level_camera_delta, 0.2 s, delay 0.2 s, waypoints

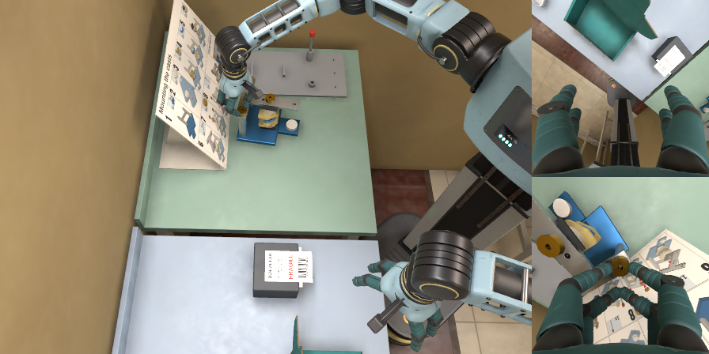R -59 996 753, 0 100 0, -68 0 -74, 18, tips 18 -17 130, 19 17 131, -19 5 126, -19 -5 126. L 227 754 164, 0 100 0, -63 0 78, 112, tips 19 66 131, 19 -66 131, -19 -66 131, -19 66 131. Camera 1139, 2 88 47, 100 -2 0

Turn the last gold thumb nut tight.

R500499499500498500492t500499500i500501500m500501500r500499500 L500500499500498500500
